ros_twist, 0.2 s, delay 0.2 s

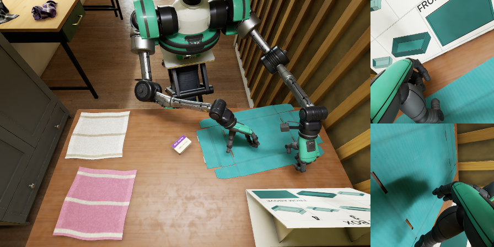R 597 79 42, 60 -3 -80, -9 99 -10, 96, tips 15 -12 123, 21 106 124, 4 106 125, -13 107 122, -28 104 102. L 705 252 54, -14 -1 -99, -99 2 14, 25, tips 17 -19 106, 16 -75 108, 6 -44 74, -10 -40 66, -21 -39 60. Base. Camera 884 -240 774, -53 13 -84, 25 97 0

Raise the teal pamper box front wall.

right_twist: {linear: {x: -0.095, y: 0.020, z: 0.062}, angular: {x: 0.11, y: 0.88, z: -0.22}}
right_gripper: {position: 0.096}
right_thumb: {thumb_x: 0.000, thumb_y: 0.000, thumb_z: 0.000}
right_index: {index_x: 0.000, index_y: 0.000, index_z: 0.000}
right_middle: {middle_x: 0.000, middle_y: 0.000, middle_z: 0.000}
right_ring: {ring_x: 0.000, ring_y: 0.000, ring_z: 0.000}
right_little: {little_x: 0.000, little_y: 0.000, little_z: 0.000}
left_twist: {linear: {x: 0.000, y: 0.000, z: 0.000}, angular: {x: 0.00, y: 0.00, z: 0.00}}
left_gripper: {position: 0.025}
left_thumb: {thumb_x: 0.000, thumb_y: 0.000, thumb_z: 0.000}
left_index: {index_x: 0.000, index_y: 0.000, index_z: 0.000}
left_middle: {middle_x: 0.000, middle_y: 0.000, middle_z: 0.000}
left_ring: {ring_x: 0.000, ring_y: 0.000, ring_z: 0.000}
left_little: {little_x: 0.000, little_y: 0.000, little_z: 0.000}
cmd_vel: {linear: {x: 0.000, y: 0.000}, angular: {z: 0.00}}
